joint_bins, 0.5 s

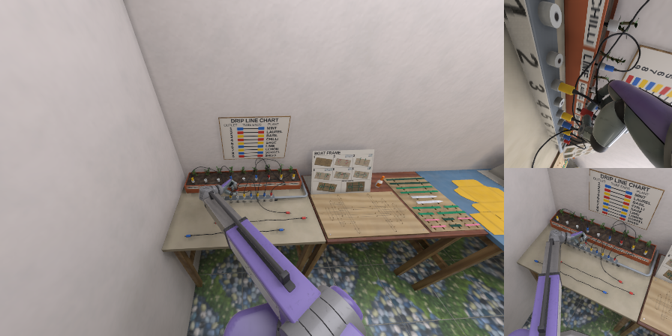R joints -22 74 226 -70 -77 29, 756 71 99, -17 -87 -46, 98 -18 -3, 0, tips 18 37 104, 19 58 103, 7 32 69, -8 29 64, -17 31 56. Torso joints 704. Base. Camera 40 153 893, 74 -17 -65, -23 -97 0

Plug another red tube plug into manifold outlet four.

128 122 133 124 129 132 1 127 126 130 127 129 130 128 128 128 128 128 128 128 128 128 128 128 128 128
